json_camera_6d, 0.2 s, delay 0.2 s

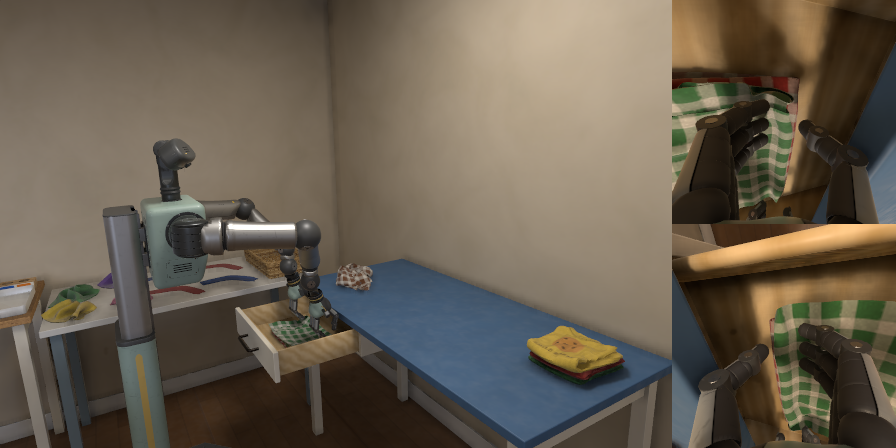R -34 429 1780, 28 90 33, -84 40 -36, 35, tips 0 -27 145, 23 25 147, 0 25 147, -23 25 146. L -136 394 1972, 30 91 29, 83 -40 38, 34, tips 0 26 145, 23 -25 146, 0 -25 147, -23 -26 147. Base. Camera 1559, -5 -98 -21
{"right": {"position": [-0.034, 0.429, 1.780], "rotation": [0.460, 0.179, -0.870, -0.842, 0.398, -0.364], "gripper": 0.035, "thumb": [0.000, -0.027, 0.145], "index": [0.023, 0.025, 0.147], "middle": [0.000, 0.025, 0.147], "ring": [-0.023, 0.025, 0.146]}, "left": {"position": [-0.136, 0.394, 1.972], "rotation": [-0.466, -0.129, 0.875, 0.833, -0.398, 0.385], "gripper": 0.034, "thumb": [0.000, 0.026, 0.145], "index": [0.023, -0.025, 0.146], "middle": [0.000, -0.025, 0.147], "ring": [-0.023, -0.026, 0.147]}, "base": [0.000, 0.000, 0.000]}

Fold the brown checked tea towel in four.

{"right": {"position": [-0.051, 0.376, 1.744], "rotation": [0.458, 0.181, -0.870, -0.861, 0.332, -0.384], "gripper": 0.035, "thumb": [0.000, -0.027, 0.145], "index": [0.023, 0.025, 0.147], "middle": [0.000, 0.026, 0.147], "ring": [-0.023, 0.025, 0.146]}, "left": {"position": [-0.168, 0.335, 1.961], "rotation": [-0.467, -0.130, 0.874, 0.852, -0.331, 0.406], "gripper": 0.034, "thumb": [0.000, 0.027, 0.145], "index": [0.023, -0.025, 0.146], "middle": [0.000, -0.025, 0.147], "ring": [-0.023, -0.027, 0.147]}, "base": [0.000, 0.000, 0.000]}
